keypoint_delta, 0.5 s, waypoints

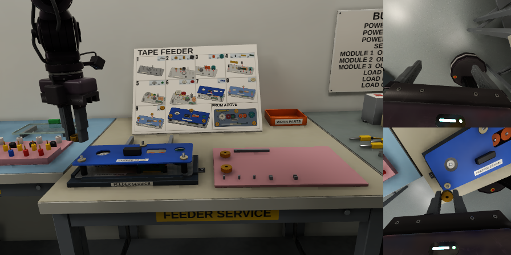R -253 197 575, 0 100 0, 92 0 -39, 24. L -430 150 268, 0 100 0, 65 0 76, 110. Base. Camera 307, -1 31 95, 100 4 0

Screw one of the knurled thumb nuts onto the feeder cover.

R502500500523500490477500509 L501500500499500501499499501 B500500500
